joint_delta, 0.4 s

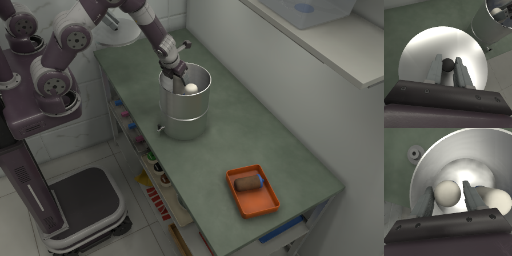R joints 6 36 0 116 62 13 93, 517 -193 224, 39 16 -91, 36 -93 -1, 60. L joints 3 -19 34 129 -90 -24 -119, 395 116 344, 56 -37 -74, -56 -83 0, 27. Torso joints 770. Base. Camera -35 -1073 1051, 40 55 -73, 84 -55 4

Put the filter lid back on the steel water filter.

R500496472514432510569500 L501499499501500499500473 B500500500
